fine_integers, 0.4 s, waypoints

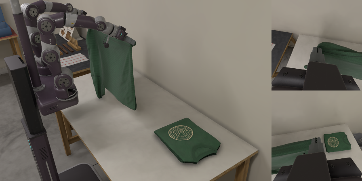R 472 -295 600, 78 -14 -61, -8 -99 14, 3. L 474 288 592, 77 14 -62, 6 -99 -14, 2. Base. Camera -288 -1581 1137, 44 75 -50, 84 -54 -6
47158,-29547,59992,26889,-135,12951,288,47361,28830,59201,-27008,90,-12797,232,0,0,0

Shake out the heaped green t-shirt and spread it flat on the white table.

46542,-29577,60233,26835,-144,13009,211,46731,28882,59417,-26956,74,-12863,0,-37,1,-1
